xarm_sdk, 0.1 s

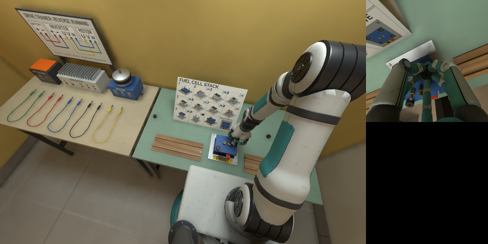R 445 -14 88, 0 0 -100, -99 -17 0, 19, tips 0 -18 144, 16 -6 144, 10 13 144, -11 15 145, -18 -6 145. Base. Camera 9 203 909, 50 13 -86, 25 -97 0
arm.set_servo_cartesian([444.7, -13.6, 88.0, -179.9, 0.2, -80.2])
arm.set_gripper_position(104)
arm.move_thumb(0.0, -17.9, 144.4)
arm.move_index(15.9, -5.8, 144.1)
arm.move_middle(9.7, 13.4, 143.8)
arm.move_ring(-10.7, 15.1, 144.7)
arm.move_little(-17.6, -5.8, 144.9)
base.move(0.0, 0.0, 0.0)

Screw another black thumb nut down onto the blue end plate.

arm.set_servo_cartesian([444.9, -13.4, 89.2, -179.9, 0.1, -80.0])
arm.set_gripper_position(25)
arm.move_thumb(0.0, -0.1, 133.5)
arm.move_index(-6.9, 5.2, 127.2)
arm.move_middle(-3.2, -5.7, 129.0)
arm.move_ring(1.4, -11.2, 125.9)
arm.move_little(9.2, 2.1, 126.0)
base.move(0.1, 0.0, 0.0)
